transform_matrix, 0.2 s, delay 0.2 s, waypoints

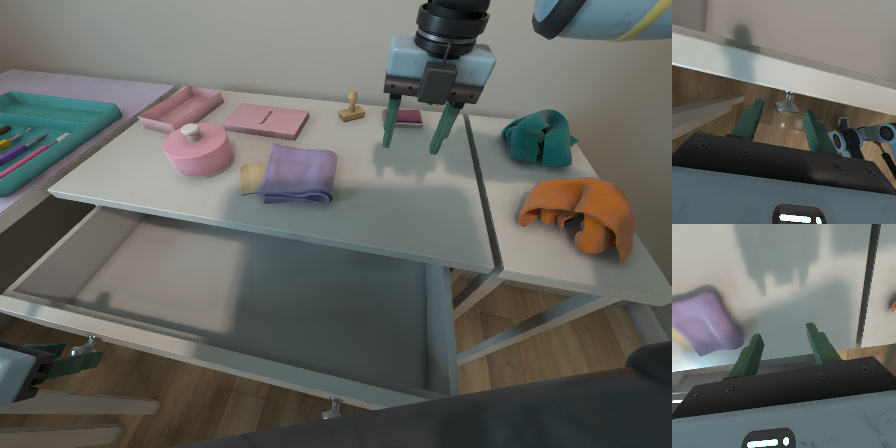R 540 -167 932, 2 4 -100, -31 -95 -4, 60. L 360 377 729, 29 -9 -95, -34 -94 -1, 56. Base. Head -8 52. Camera 234 -10 1146, 61 -9 -79, -14 -99 0
right matrix: 0.950 -0.312 0.019 0.540 -0.312 -0.949 0.040 -0.167 0.006 -0.044 -0.999 0.932; gripper: 0.060
left matrix: 0.896 -0.336 0.291 0.360 -0.324 -0.942 -0.090 0.377 0.304 -0.014 -0.952 0.729; gripper: 0.056
base: 0.000 0.000 0.000
head: -0.139 0.910

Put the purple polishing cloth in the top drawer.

right matrix: 0.954 -0.297 0.029 0.554 -0.298 -0.952 0.067 -0.139 0.008 -0.073 -0.997 0.927
left matrix: 0.938 -0.332 0.095 0.360 -0.332 -0.943 -0.020 0.377 0.096 -0.012 -0.995 0.779
